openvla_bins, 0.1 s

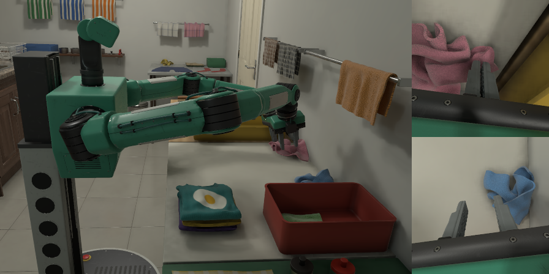R 303 27 1251, 18 82 54, 97 -23 2, 40. L 337 9 1688, 24 94 23, -23 -17 96, 3. Base. Camera 610, 3 -94 -34

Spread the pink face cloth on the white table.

121 127 128 136 125 131 92 124 120 120 128 120 126 8 128 128 128
